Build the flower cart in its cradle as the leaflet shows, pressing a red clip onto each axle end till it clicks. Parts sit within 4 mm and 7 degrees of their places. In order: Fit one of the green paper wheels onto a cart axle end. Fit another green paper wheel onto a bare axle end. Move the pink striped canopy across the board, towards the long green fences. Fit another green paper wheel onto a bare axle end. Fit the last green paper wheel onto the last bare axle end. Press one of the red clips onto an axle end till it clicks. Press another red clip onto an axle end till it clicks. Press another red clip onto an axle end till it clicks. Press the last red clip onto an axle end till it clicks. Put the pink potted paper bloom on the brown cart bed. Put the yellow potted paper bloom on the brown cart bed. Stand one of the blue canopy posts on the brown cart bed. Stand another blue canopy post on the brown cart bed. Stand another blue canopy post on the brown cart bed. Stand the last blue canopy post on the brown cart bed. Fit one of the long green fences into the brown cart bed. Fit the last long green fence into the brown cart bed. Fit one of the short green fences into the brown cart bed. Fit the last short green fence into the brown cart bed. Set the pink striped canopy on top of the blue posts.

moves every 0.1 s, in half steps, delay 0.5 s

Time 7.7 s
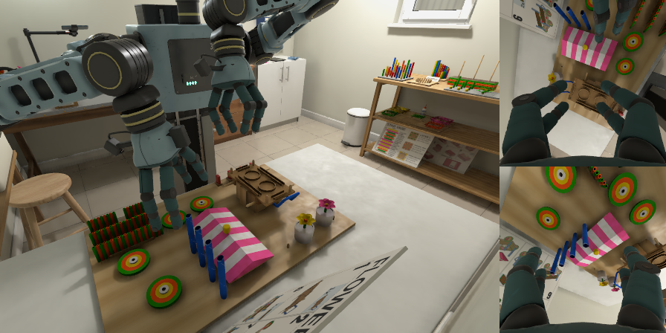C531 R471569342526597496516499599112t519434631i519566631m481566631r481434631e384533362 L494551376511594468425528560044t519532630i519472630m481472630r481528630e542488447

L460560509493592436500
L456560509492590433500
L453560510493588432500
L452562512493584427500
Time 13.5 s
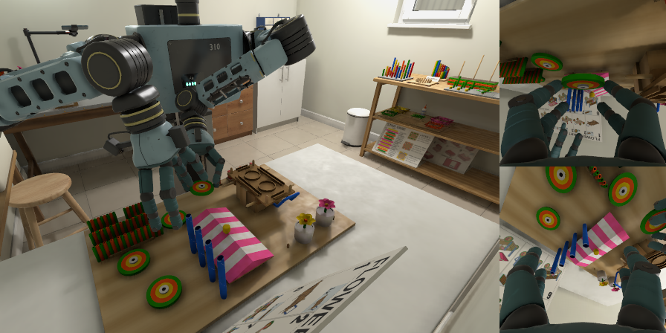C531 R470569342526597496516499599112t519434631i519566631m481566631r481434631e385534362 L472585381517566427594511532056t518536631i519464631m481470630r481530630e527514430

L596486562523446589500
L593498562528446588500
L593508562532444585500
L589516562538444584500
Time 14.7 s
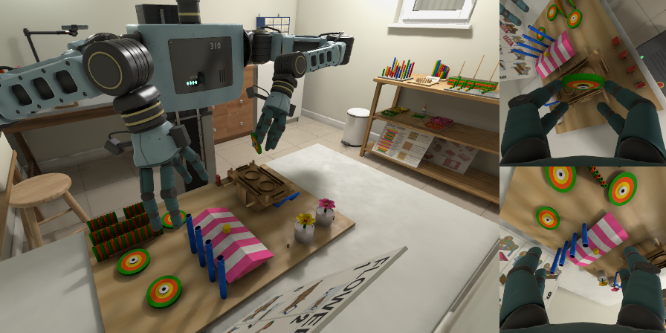C531 R471569342526597496516500599112t519434631i519566631m481566631r481434631e384533362 L510573405468579447484550585056t518536631i519464631m481470630r481530630e576525493

L505568507
L501546505
L498530503
hold
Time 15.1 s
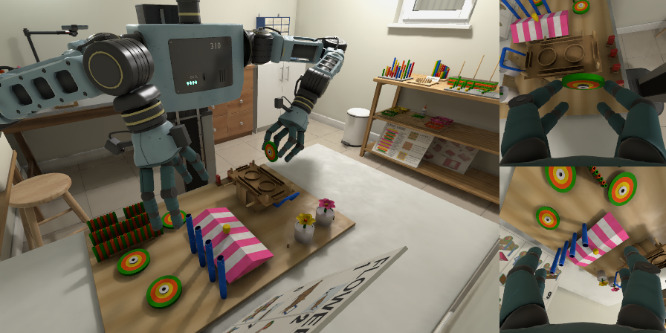C531 R471569343525597496516500599112t519434631i519566631m481566631r481434631e384533362 L520584414452577457447514584056t518536631i519464631m481470630r481530630e575529507

L499508502
hold
hold
hold
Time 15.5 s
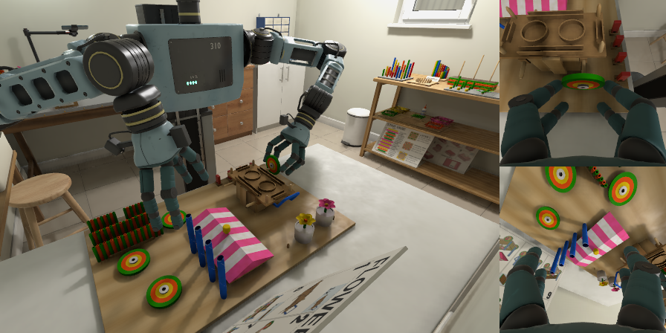C531 R471569342525597496516500599112t519434631i519566631m481566631r481434631e384533362 L521595415449576460442504581056t518536631i519464631m481470630r481530630e574532507

hold
hold
L498498499
hold
hold
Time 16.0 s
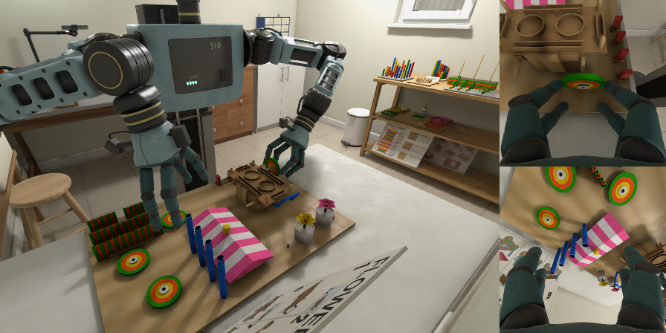C531 R471569342525597496516500599112t519434631i519566631m481566631r481434631e384533362 L521597415449576460442504581056t518536631i519464631m481470630r481530630e574533506

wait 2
L492498498
L488498493499498502500
L481498489
L477498487
L474498485e503500470
L473498482
L477498487
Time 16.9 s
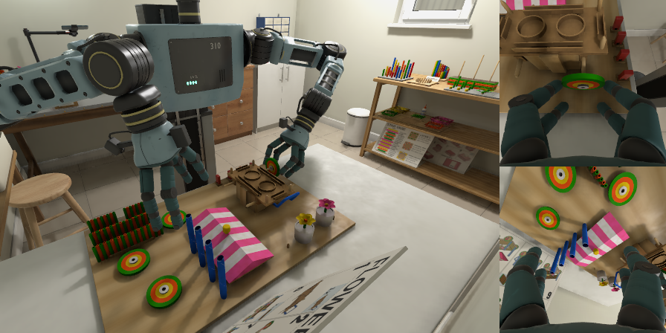C531 R471569342525597496516500599112t519434631i519566631m481566631r481434631e384533362 L521597415449576460442504581056t518536631i519464631m481470630r481530630e574533506

hold
hold
hold
L499500502
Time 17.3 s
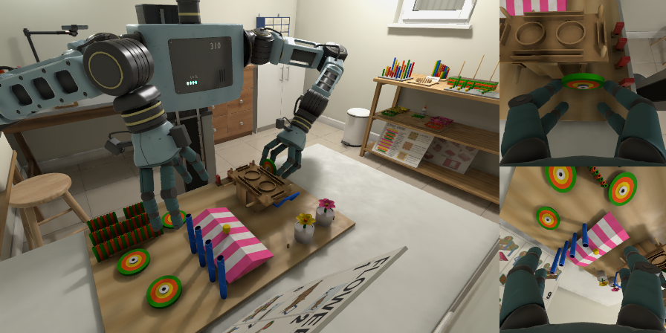C531 R471569342525597496516500599112t519434631i519566631m481566631r481434631e384533362 L519597413449576459441504581056t518536631i519464631m481470630r481530630e575534503

hold
hold
hold
Lt500498500i500503500
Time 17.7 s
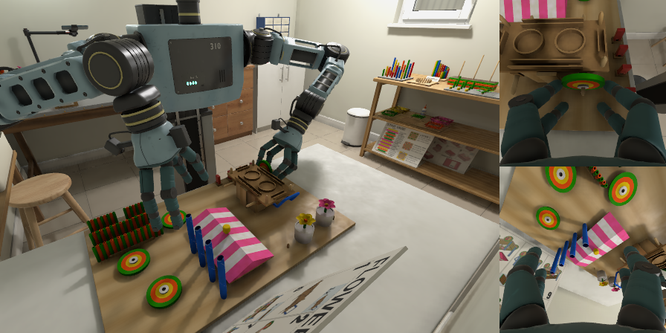C531 R471569342525597496516500599112t519434631i519566631m481566631r481434631e384533362 L515597411449576459441504581056t518536631i519464631m481470630r481530630e575534500

Lt500501500i500501500
Lt500502500i500498500m500498500r500502500
Lt500504500i500496500m500495500r500505500
Lt500505500i500494500m500490500r500509500
Lt500503500i500496500r500509501
Lt500501500i500499500
Lt500499500m500496501
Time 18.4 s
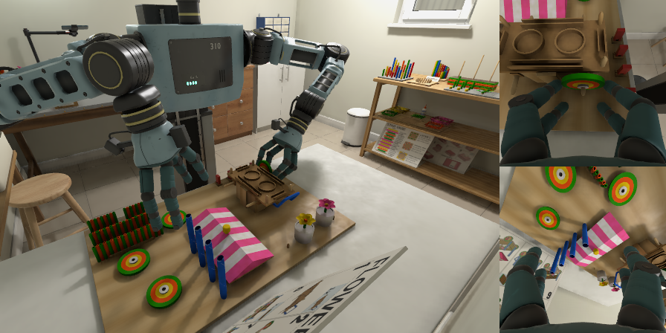C531 R471569342525597496516500599112t519434631i519566631m481566631r481434631e384533362 L515597411449576459441504581057t518537631i519464631m481470630r481530630e575534500

L501500503
L504500505
L505502507
L508500509
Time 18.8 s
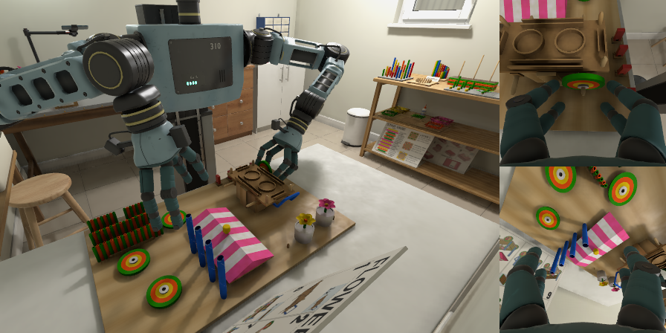C531 R471569342525597496516500599112t519434631i519566631m481566631r481434631e384533362 L515597411449576459441504581065t518541631i519460631m481465630r481536630e575534500

L507500508
hold
hold
hold
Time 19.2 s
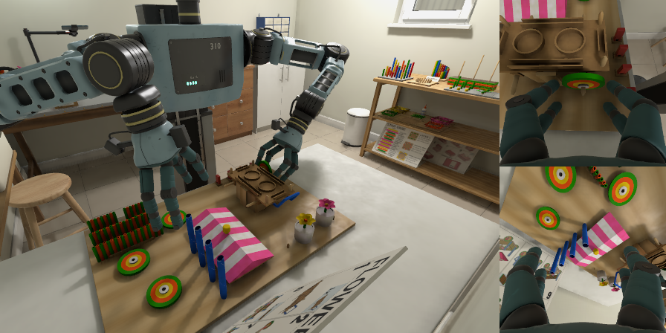C531 R471569342525597496516500599112t519434631i519566631m481566631r481434631e384533362 L516597411449576459441504581065t518541631i519459631m481459631r481540631e575534500

hold
Lt500495500i500505500m500510500r500495500
hold
Lt500495500m500504500
